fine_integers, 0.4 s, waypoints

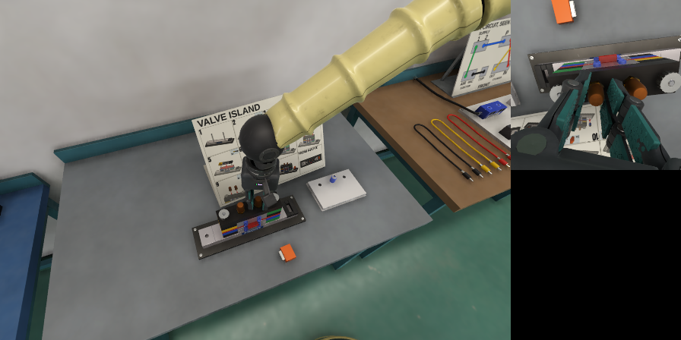R 667 -274 1003, 1 0 -100, 87 49 1, 25. Base. Camera 527 -21 1544, 30 -49 -82, -85 -53 2
66708,-27444,100340,15864,27061,105,2489,0,0,0

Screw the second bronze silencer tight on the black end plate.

66752,-27455,100327,7450,30436,135,0,-6,0,-3
